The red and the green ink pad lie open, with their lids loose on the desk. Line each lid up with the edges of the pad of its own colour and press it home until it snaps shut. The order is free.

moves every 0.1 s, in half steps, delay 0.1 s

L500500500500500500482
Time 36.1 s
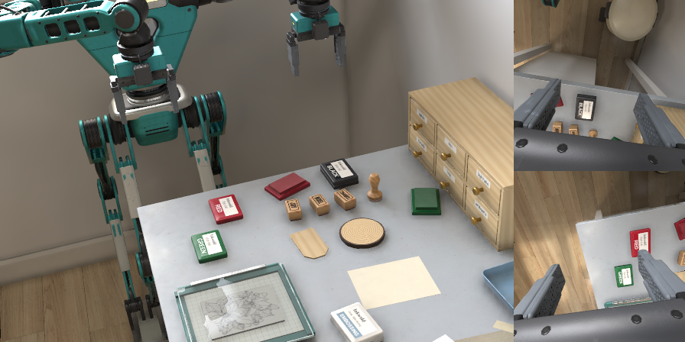C533 R429686590500600500597500526094e358641605 L517694642500600500597500526094e540650710

R491500508 L492506491498500499500
R477500523 L477514475496500499500
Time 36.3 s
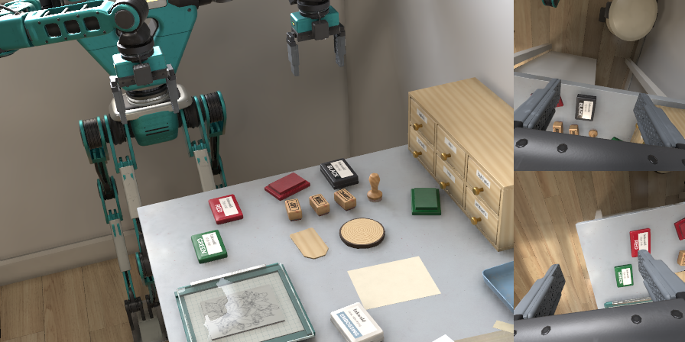C533 R429686590500600500597500526094e358641605 L517694641500600500597500526092e540650710

R461500538 L460524457494500498500
R448500551 L448534443491500498500
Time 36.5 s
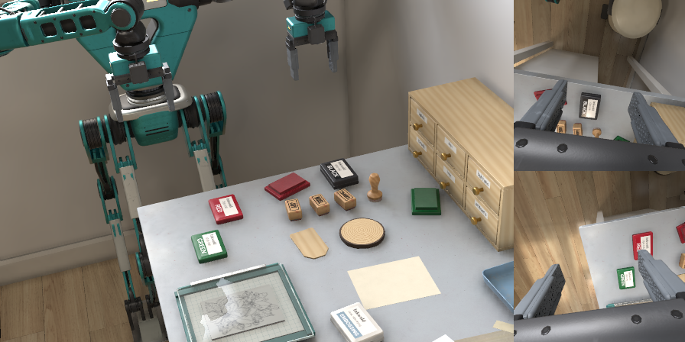C533 R426686593500600500597500526094e355641605 L514696638500600498597500526076e540649708

R446500554 L441538435490500497500
R451500551 L440538434490500497500
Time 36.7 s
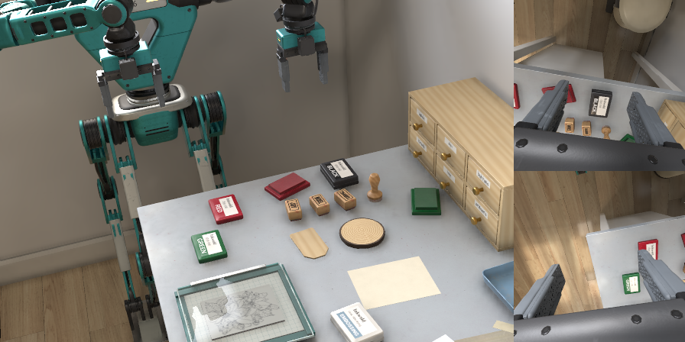C533 R420686599500600500597500526094e349641606 L508700631502600495597500526076e540647702

R460500540 L440538434488500499500e480482424
R470500530 L438538433488500499500e475484423
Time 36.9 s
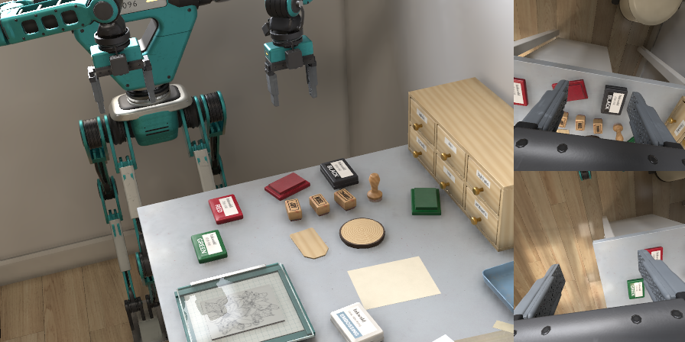C533 R415686604500600500597500526094e343641606 L501704624503600492597499526076e538645693

R484498518 L438540433488500499500e469490419
R492498507 L438540433488500499500
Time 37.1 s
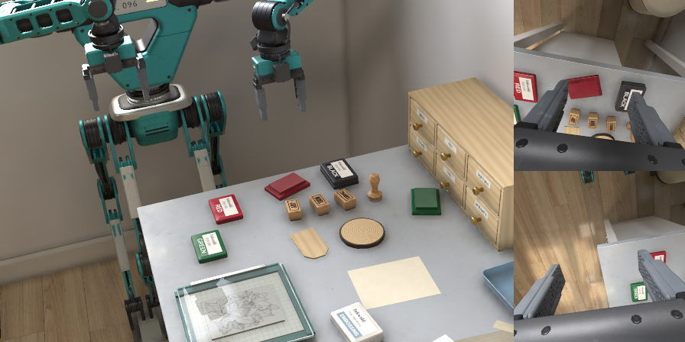C533 R412686607500600500597500526094e339641607 L494709616504599488597500526076e535643684

R499500502 L441538432487500498500
L439538431487500498500
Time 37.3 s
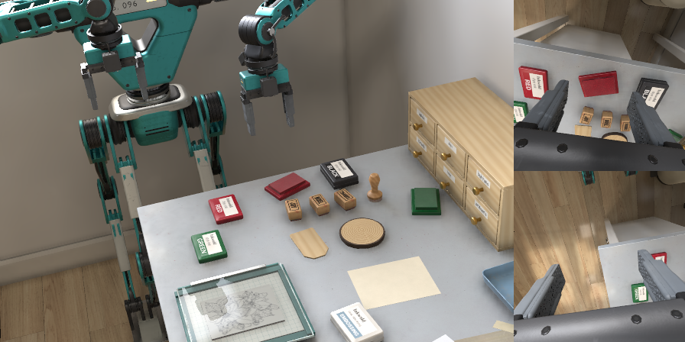C533 R411686607500600500597500526094e339641607 L487713609505599484597500526076e531642675

L439538431490500497500
L439538431490500497500e446514426
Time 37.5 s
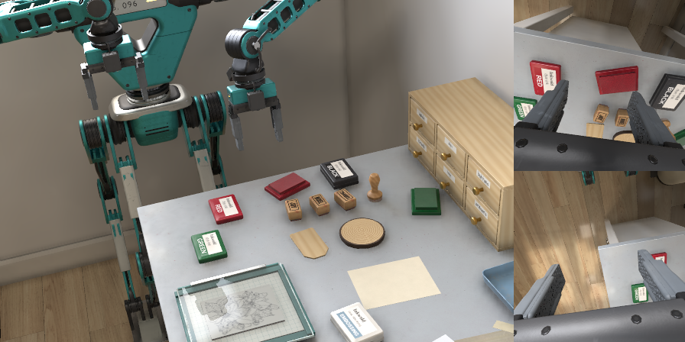C533 R412686607500600500597500526094e339641607 L481717601506598479597500526076e527643667

L438538433488500499500e442516431
L440538434487500498500e442518438
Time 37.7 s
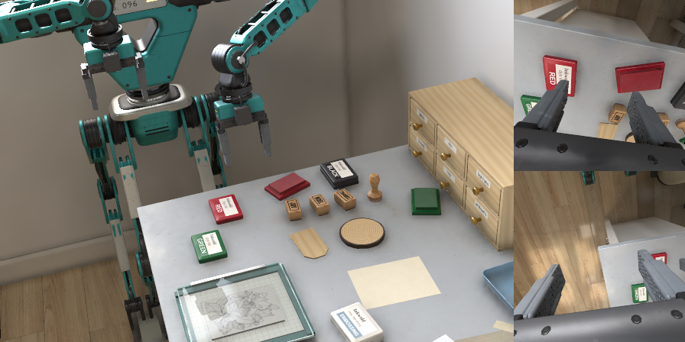C533 R412686607500600500597500526094e339641607 L474722594507597476597500526076e521645659

L446538439487500498500
L454540448490500497500
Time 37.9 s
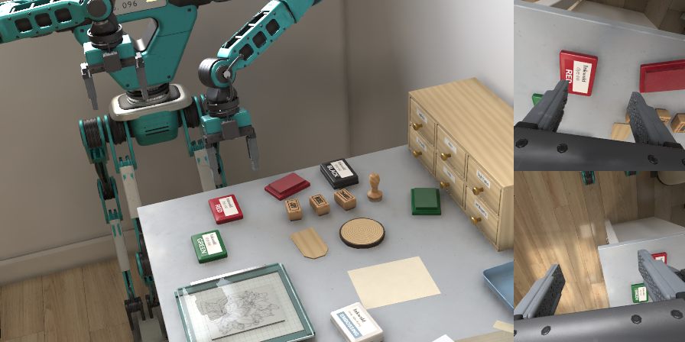C533 R412686607500600500597500526094e339641607 L467726587508596472597500526076e514647651

L471540463491500498500
L486538482
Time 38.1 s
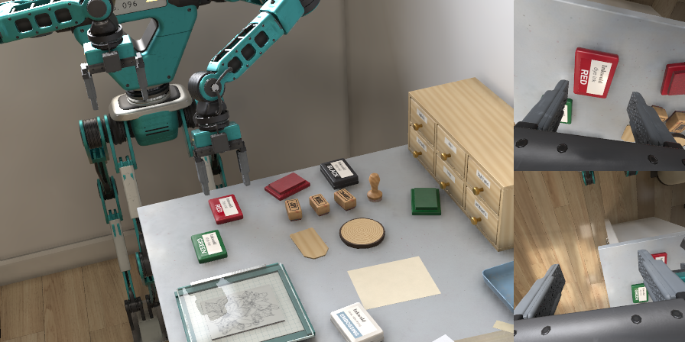C533 R412686607500600500597500526094e339641607 L462731582509595469597500526076e509650646

L498526493
L500510497
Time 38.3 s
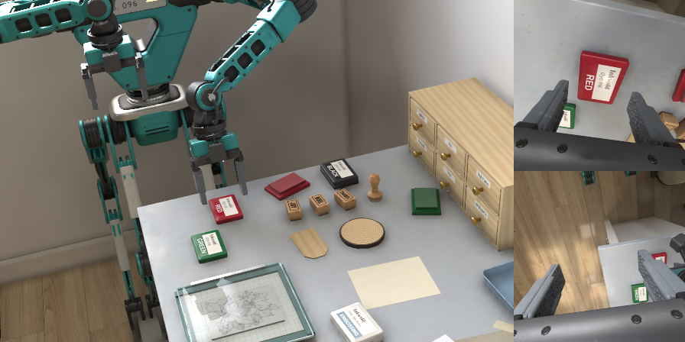C533 R412686607500600500597500526094e339641607 L462735580509594468597500526076e506653644

hold
hold
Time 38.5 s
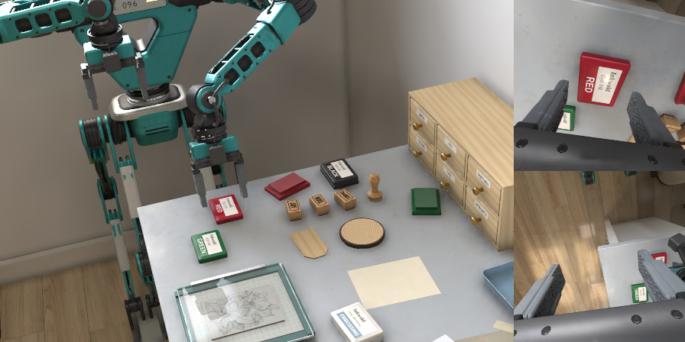C533 R412686607500600500597500526094e339641607 L461735580509594467597500526076e506654644

L500502500
L501512498
L501522496498500499500
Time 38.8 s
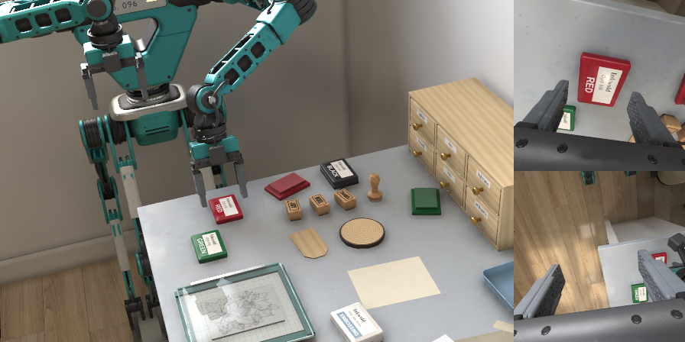C533 R412686607500600500597500526094e339641607 L461736580509594467597500526076e506654644

L501522496
L502516497
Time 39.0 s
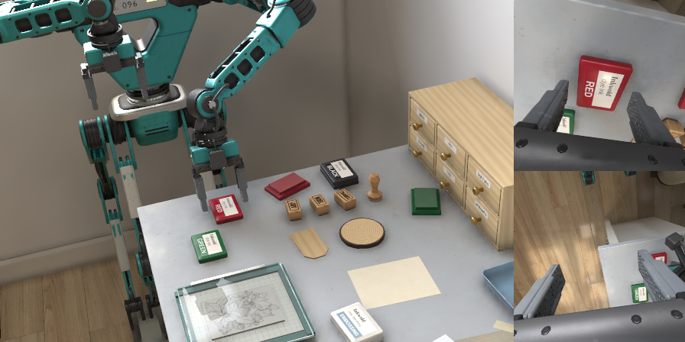C533 R412686607500600500597500526094e339641607 L461738580509594467597500526076e506656644

L501508498
L500504500
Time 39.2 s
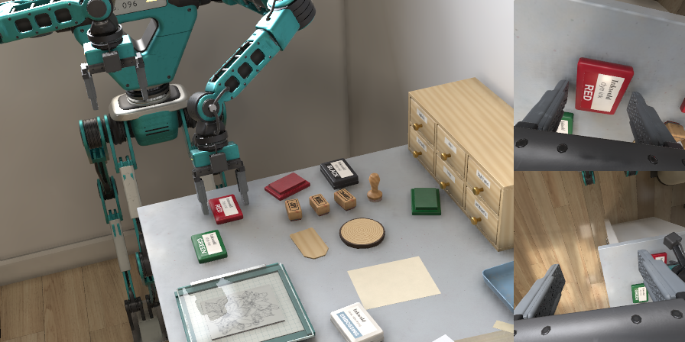C533 R412686607500600500597500526094e339641607 L462740579509594467597500526076e505657643

hold
hold
hold
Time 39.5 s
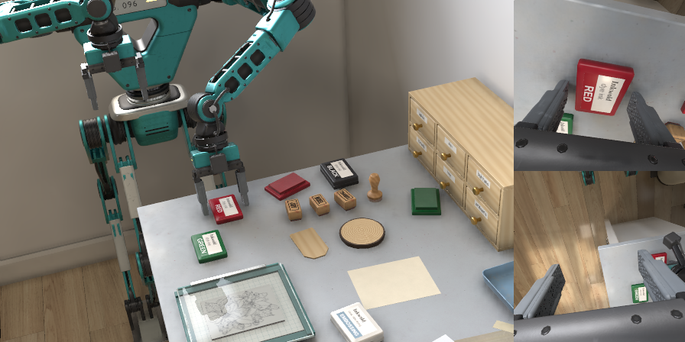C533 R412686607500600500597500526094e339641607 L462740579509594467597500526076e505657643

L500500500500500500464
hold
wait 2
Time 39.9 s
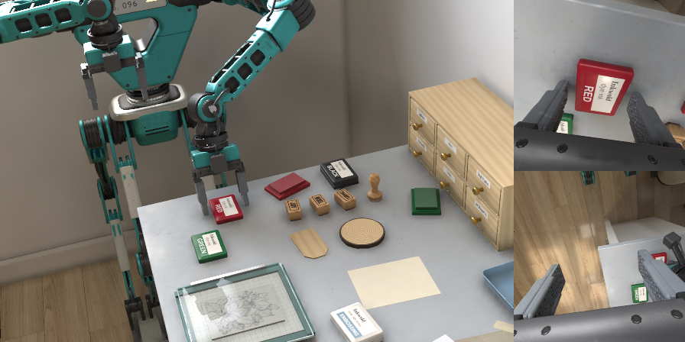C533 R412686607500600500597500526094e339641607 L462740579509594467597500526073e505657643

hold
hold
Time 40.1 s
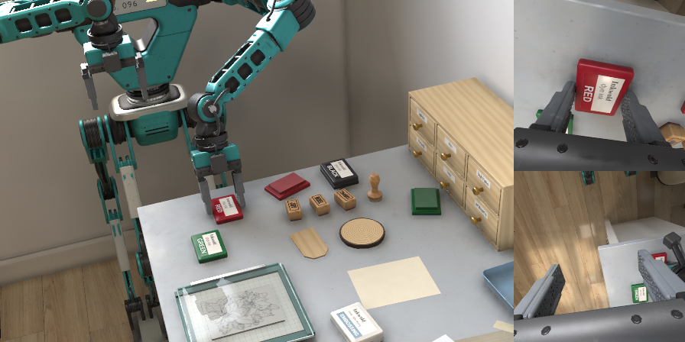C533 R412686607500600500597500526094e339641607 L462740579509594467597500526058e505657643

hold
hold
L500490500500504500500e500490500
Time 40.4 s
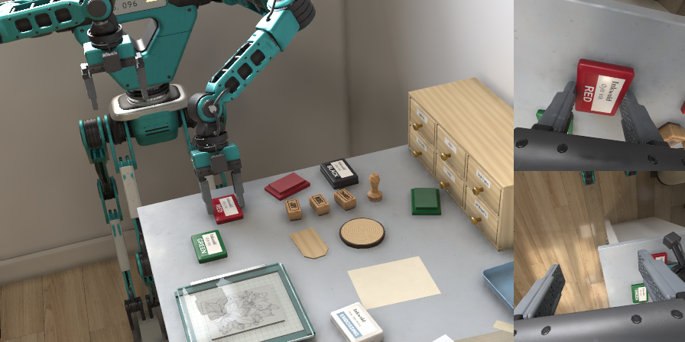C533 R412686607500600500597500526094e339641607 L462740579509594467597500526057e505657643

L500470500500514500500e506478505
L508456503500524500500e524474518
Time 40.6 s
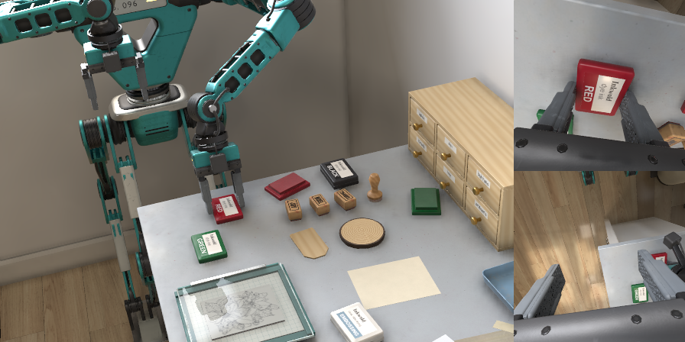C533 R412686607500600500597500526094e339641607 L462739579509594466597500525057e505656643

L520450510500530500500e537474528
L528460513500534500500e542478534
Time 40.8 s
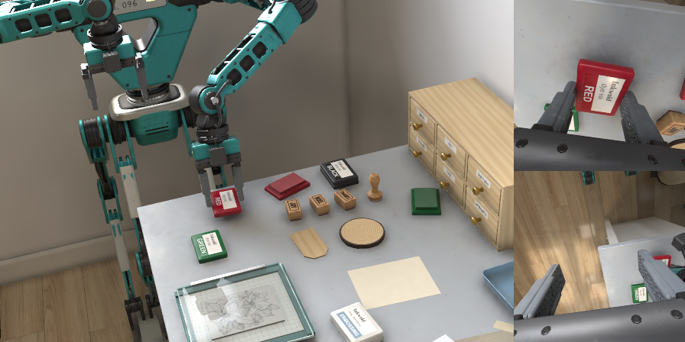C533 R412686607500600500597500526094e339641607 L462734580506594466599500516057e508653645

L525478514500534500500e537486533
L525492514502534501500
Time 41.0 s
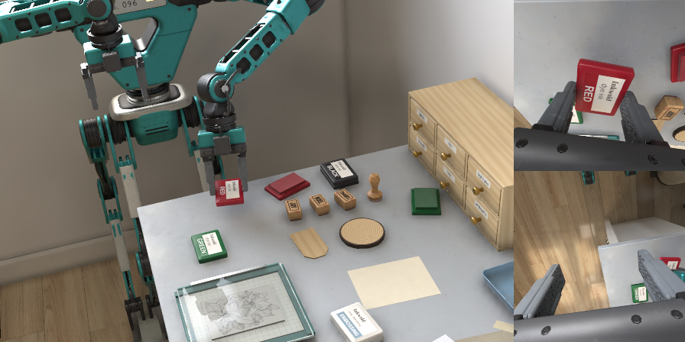C533 R412686607500600500597500526094e339641607 L465729581501594465600499503057e512651649

L533496515502536501500
L538498519500536500500
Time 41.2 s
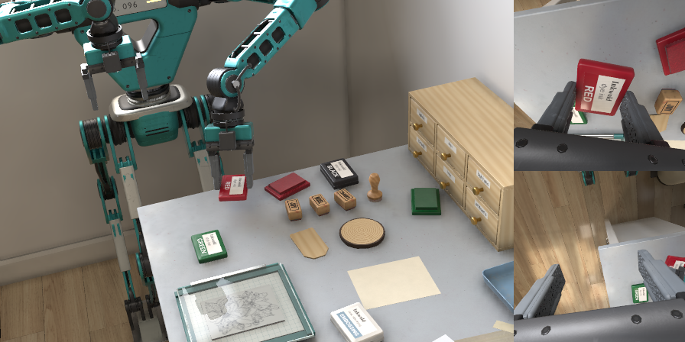C533 R412686607500600500597500526094e339642607 L468729583497594466599500490057e516650652

L541500521500536500500
L543500520500536500500
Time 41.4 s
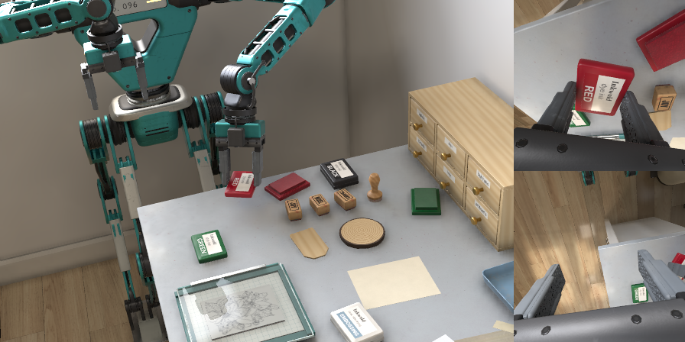C533 R412686607500600500597500526094e339642607 L472728585492594466597500476057e520651657

L543502523500536500500
L543502523500536500500e526502535
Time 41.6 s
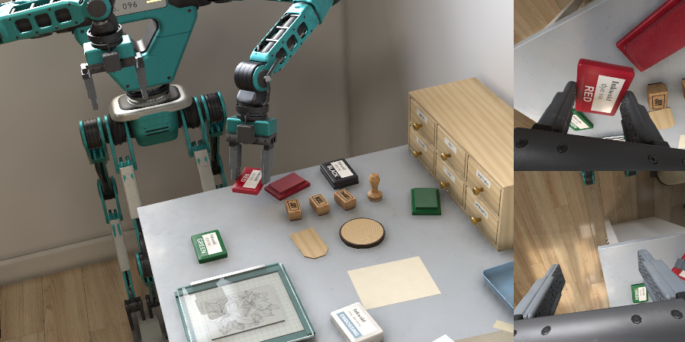C533 R412686607500600500597500526094e339642607 L477728587487594468593500463057e524652661

L541500521500536500500e523506533
L541500521500536500500e523510535
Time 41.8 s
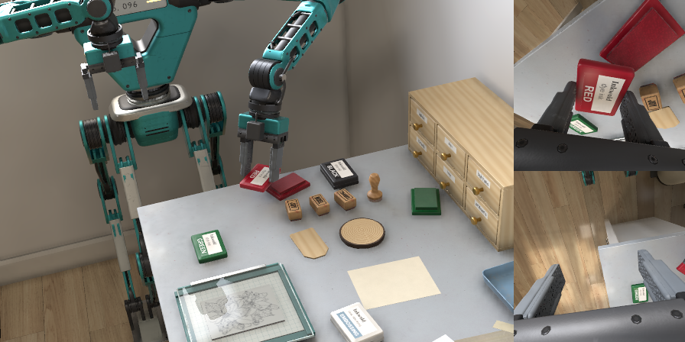C533 R412686607500600500597500526094e339641607 L482728590482594470587500450057e528653666

L543502523500536500500
L538504519500534500500
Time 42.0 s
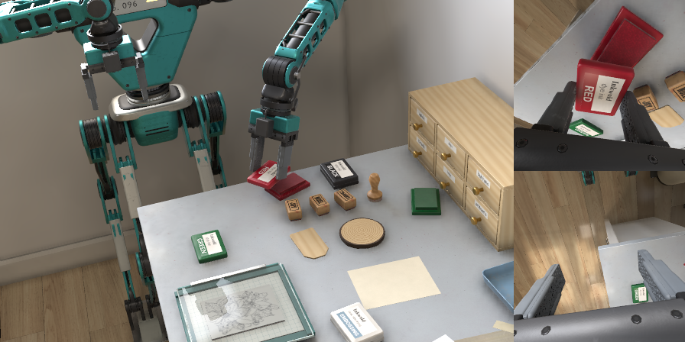C533 R412686607500600500597500526094e339641607 L486728592478594473579501439057e530654669

L531510516501532498500
L520518510501526498500
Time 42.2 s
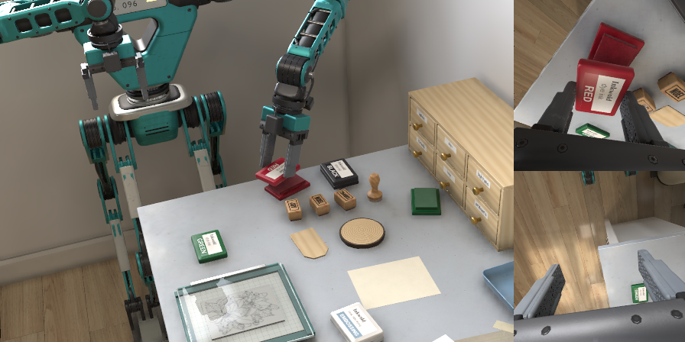C533 R412686607500600500597500526094e339641607 L491729594475594476570501429057e532655672

L511526506498518499500
L504524505498512499500
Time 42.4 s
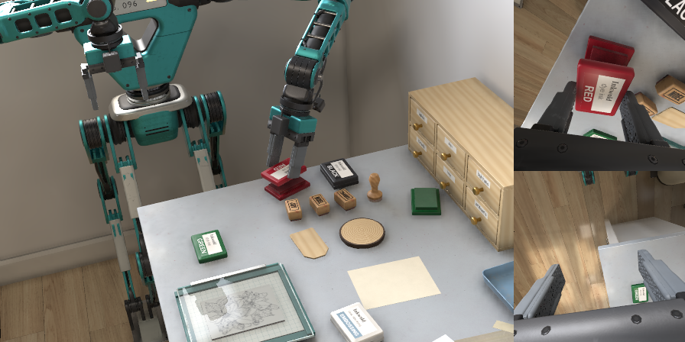C533 R412686607500600500597500526094e339641607 L493730596473594479563501422057e533657673

L502510501
hold
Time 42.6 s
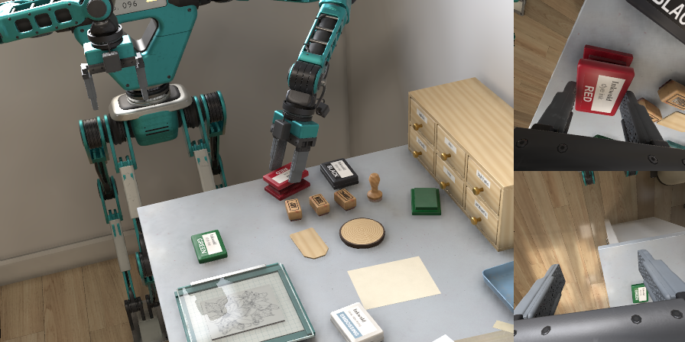C533 R412686607500600500597500526094e339641607 L494733596472594480559500419057e533659673

L500500500
hold
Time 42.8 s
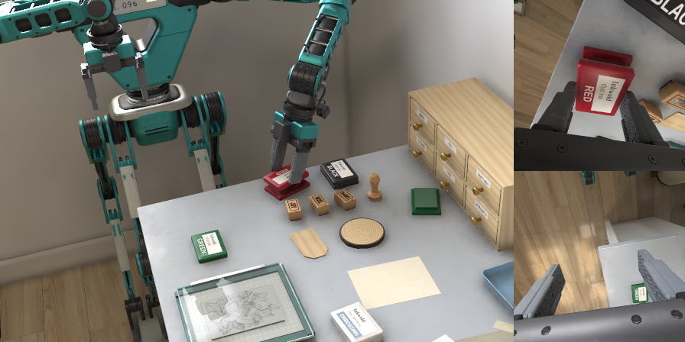C533 R412686607500600500597500526094e339641607 L494734596472594480558500419057e533659673

L500500500
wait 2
L500506500502502501500
L501512498
L501514498
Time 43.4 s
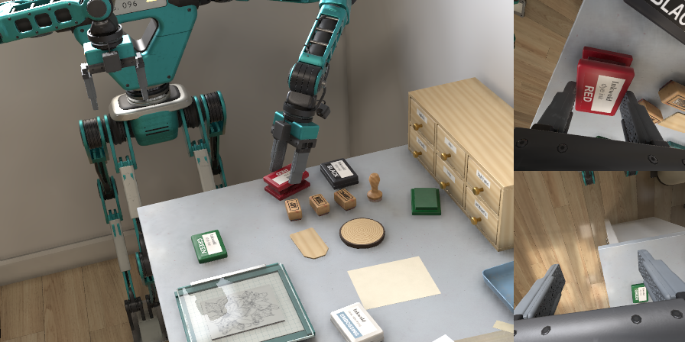C533 R412686607500600500597500526094e339641607 L494734596472594480558500418057e532659673

L500514500
L500516500
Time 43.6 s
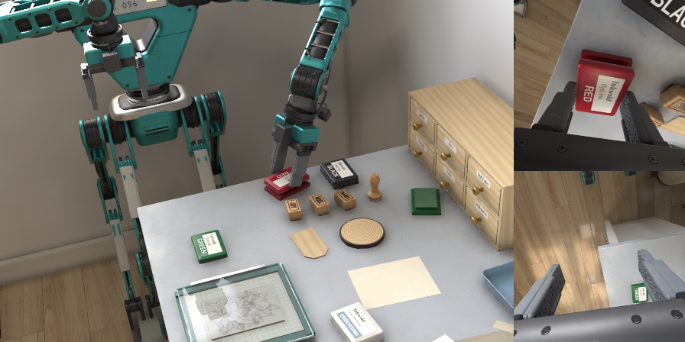C533 R412686607500600500597500526094e339641607 L494736596471594481558501418057e532660672

L500516500
L500516500
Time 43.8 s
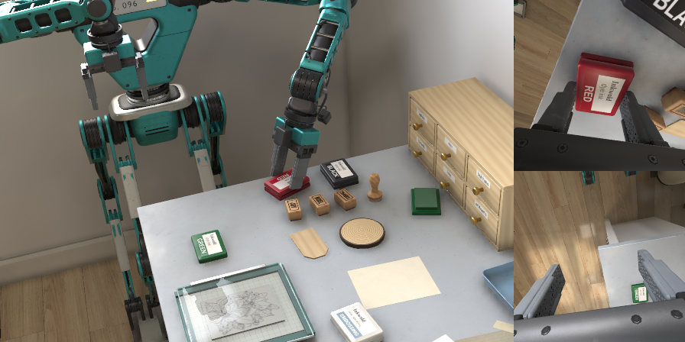C533 R412686607500600500597500526094e339641607 L494737596471594480558501418057e532661672

L499522502500500500500
hold
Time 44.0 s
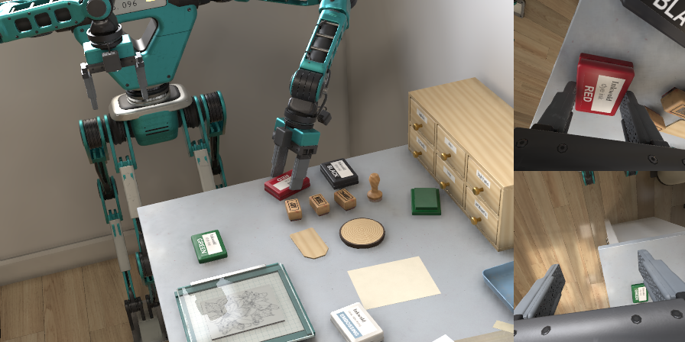C533 R412685608500600500597500526094e339641607 L494738596471594480558500418057e532661672

hold
L499512502502500501519
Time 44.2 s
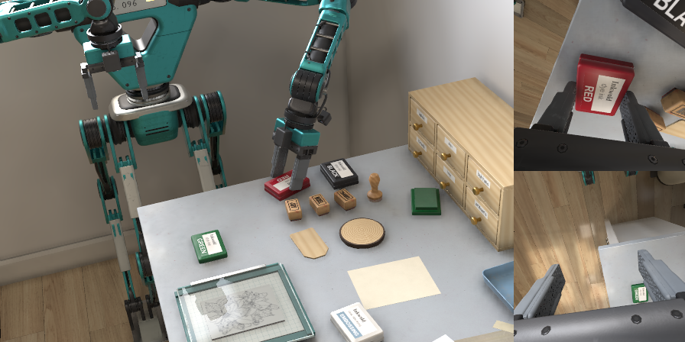C533 R411686608500600500597500526094e339641607 L494738596471594480558500418057e532661672

L499504502
L500500500
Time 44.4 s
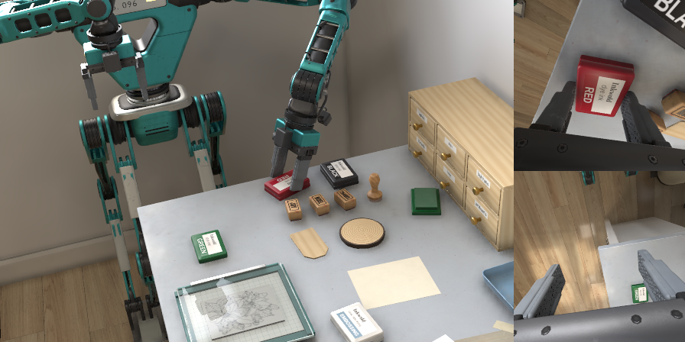C533 R412686607500600500597500526094e339641607 L494739596471594481558501418064e532661672

hold
L500496500
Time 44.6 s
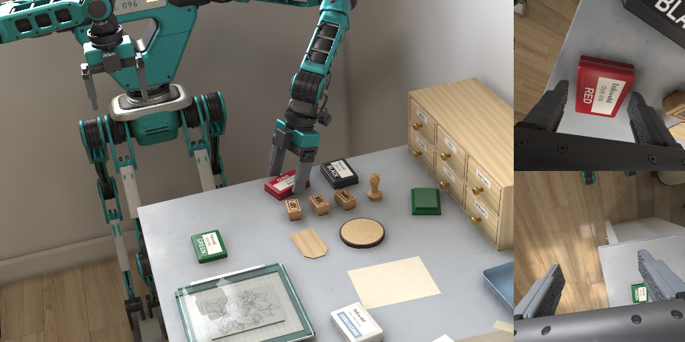C533 R412686607500600500597500526094e339641607 L494738596471594480558501418076e532661672

Le501490498
hold
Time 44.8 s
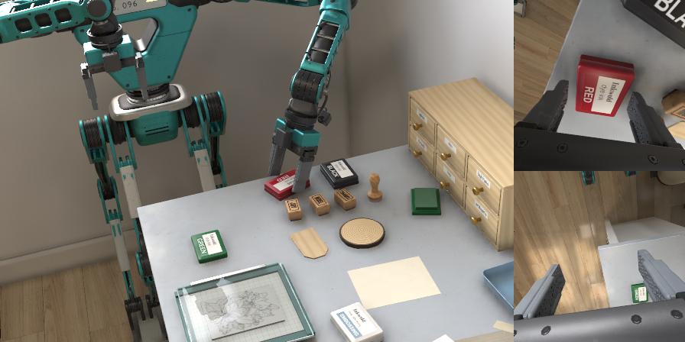C533 R412686607500600500597500526094e339641607 L494738596471594480558501418076e532661672

hold
hold
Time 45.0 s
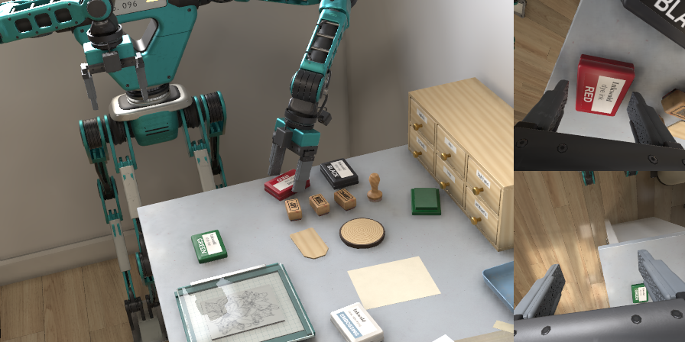C533 R412686607500600500597500526094e339641607 L494738596471594480558501418076e532660672

L497478498498494499500
L495456494498486499500
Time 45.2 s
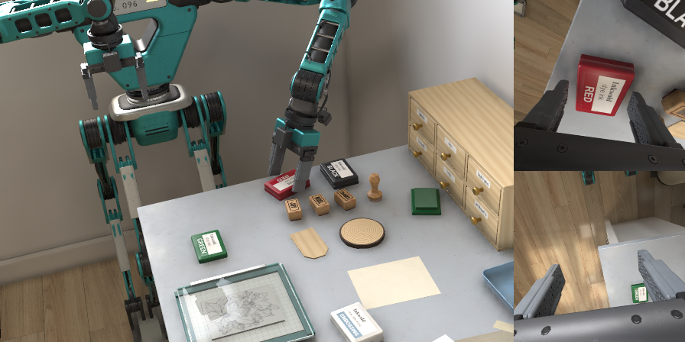C533 R412686607500600500597500526094e339641607 L494737596471594480558501419076e532660672

L486456482500478500500
L476470469502472501500
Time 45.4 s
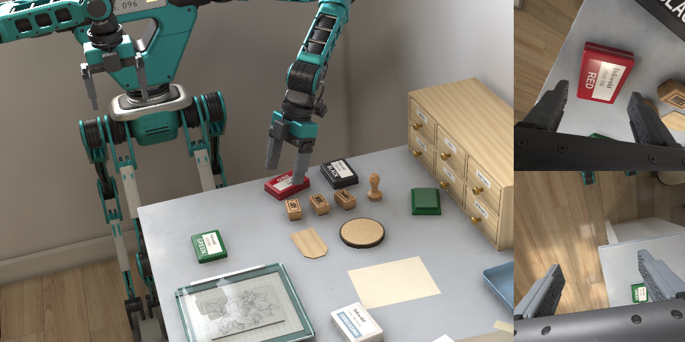C533 R412686607500600500597500526094e339641607 L493732595473594477564500423076e532658673

L467484460500470500500
L462494454499468502500
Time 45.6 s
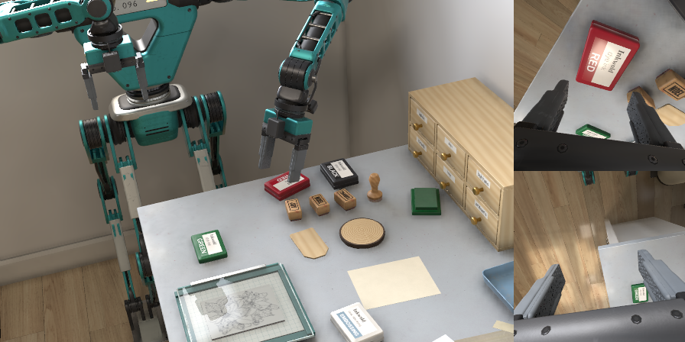C533 R412686607500600500597500526094e339641607 L490729591475594475572500431076e531656670

L459498449499466502500
L456500446498466499500e458488446
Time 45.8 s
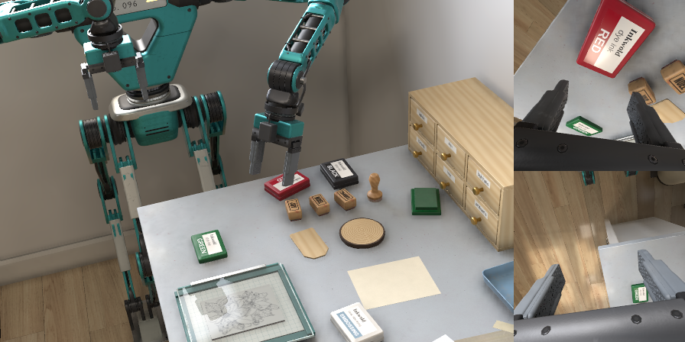C533 R412686607500600500597500526094e339641607 L485729586478593472580501440076e528655666

L456500446498466499500e452486444
L456498446499466502500e452492448
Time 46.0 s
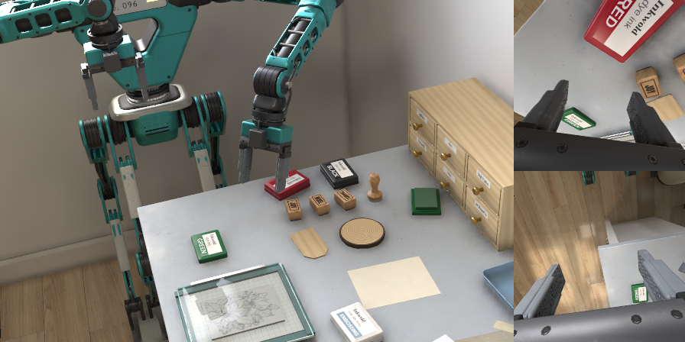C533 R412686607500600500597500526094e339641607 L480729579483593469587500451076e524654660

L456500449499466502500e449494451
L454502448498466499500
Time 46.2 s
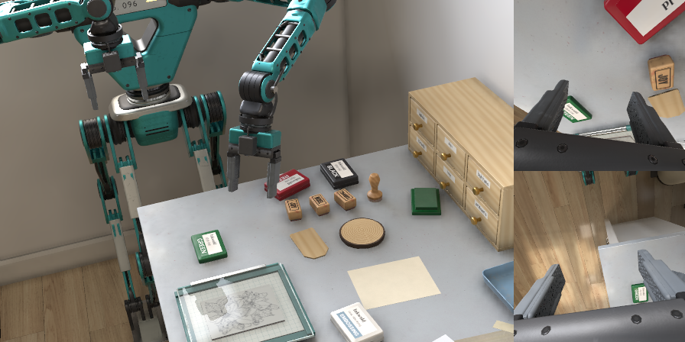C533 R412686607500600500597500526094e339641607 L476728573486593467593500463076e518653654

L454500448498466499500
L456500449499466502500
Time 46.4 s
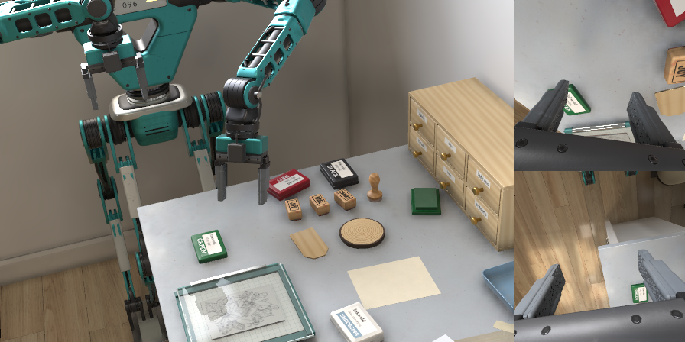C533 R412686607500600500597500526094e339641607 L470729568491593465597500475076e512653648

L457500447499466502500
L454500448498468499500
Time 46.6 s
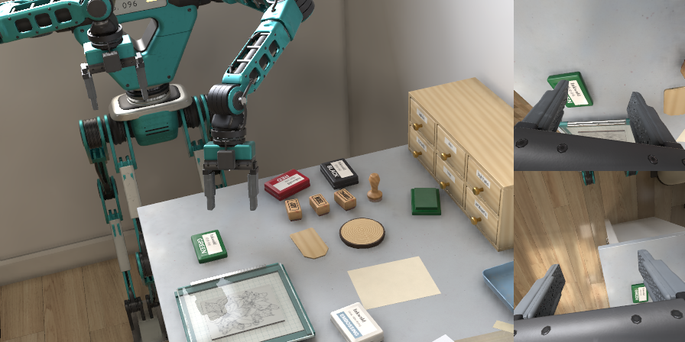C533 R412686607500600500597500526094e339641607 L466729562495593464599500489076e505654643

L458500450498468499500
L463502457498468499500
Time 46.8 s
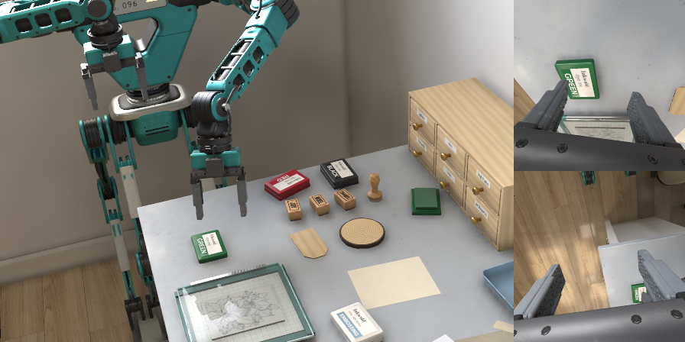C533 R412686607500600500597500526094e339641607 L460729556501593463600500501076e496655639

L471510463498470499500
L476522472497476500500
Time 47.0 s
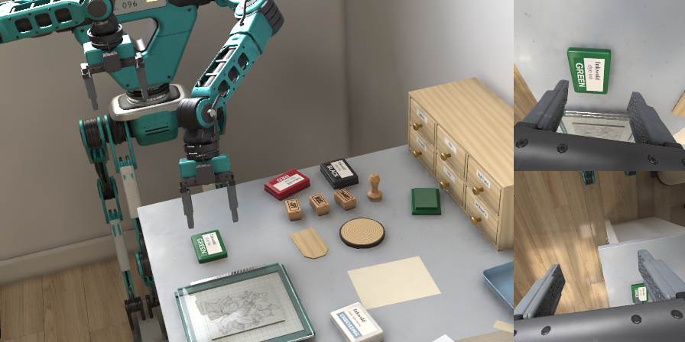C533 R412686607500600500597500526094e339641607 L457729551505593463599500513076e488657635

L487530485497482500500
L495530494498488499500e472520494
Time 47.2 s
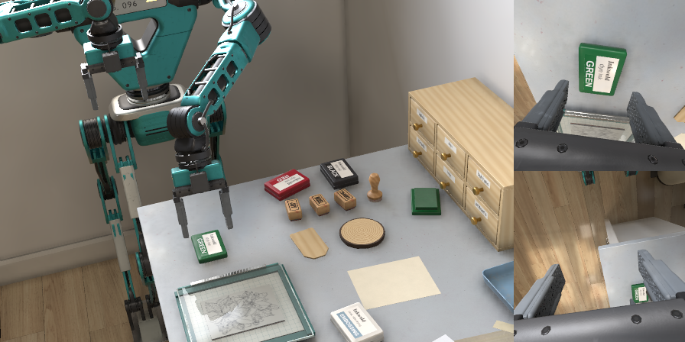C533 R412686607500600500597500526094e339641607 L454732549508593463598500522076e481660633

L500520497500494500500e484508498
hold
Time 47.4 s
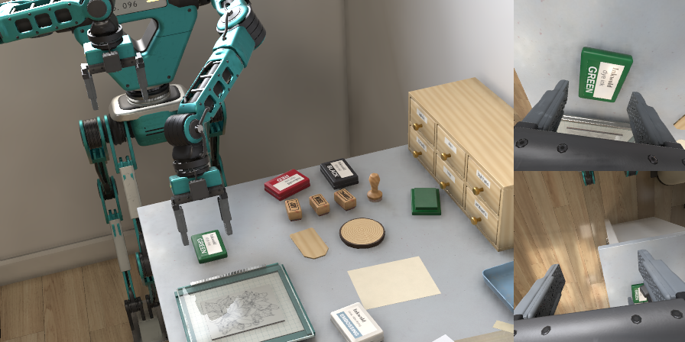C533 R412686607500600500597500526094e339641607 L454735548510593464597500526076e478663633

hold
hold
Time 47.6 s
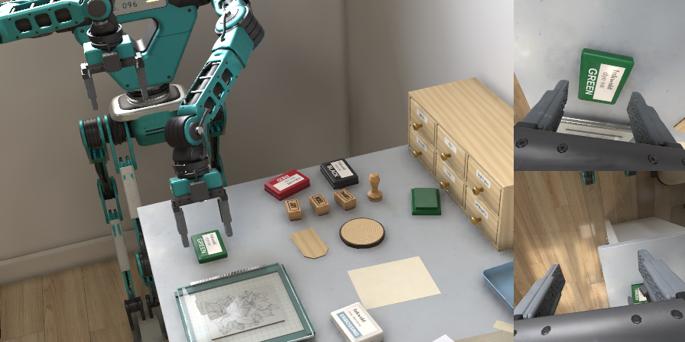C533 R412686607500600500597500526094e339641607 L454736548510593464597500526076e477663633

hold
L500510497
L501520496
